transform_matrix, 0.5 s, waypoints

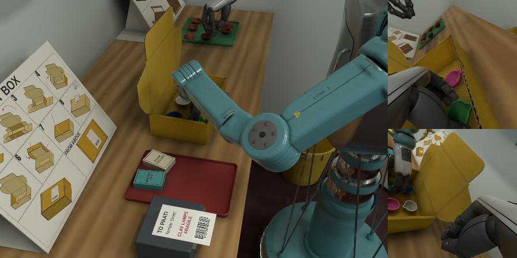R 489 -219 174, 14 10 -98, 79 58 17, 0, tips 14 39 124, 21 48 125, 4 49 125. L 487 42 30, 0 0 -100, -19 98 0, 43, tips 15 -16 125, 21 -74 126, 4 -74 125. Base. Camera 311 893 700, 16 -76 -64, -98 -21 0
right matrix: -0.591 0.794 0.141 0.489 0.807 0.582 0.101 -0.219 -0.002 0.173 -0.985 0.174; gripper: 0.000; thumb: 0.014 0.039 0.124; index: 0.021 0.048 0.125; middle: 0.004 0.049 0.125
left matrix: -0.981 -0.192 -0.004 0.487 -0.192 0.981 0.000 0.042 0.004 0.001 -1.000 0.030; gripper: 0.043; thumb: 0.015 -0.016 0.125; index: 0.021 -0.074 0.126; middle: 0.004 -0.074 0.125
base: 0.000 0.000 0.000

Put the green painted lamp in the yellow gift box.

right thumb: 0.014 0.043 0.123; index: 0.022 0.050 0.125
left matrix: -0.981 -0.192 -0.004 0.487 -0.192 0.981 0.000 0.042 0.004 0.001 -1.000 0.028; gripper: 0.049; thumb: 0.015 -0.012 0.125; index: 0.021 -0.077 0.126; middle: 0.004 -0.077 0.125
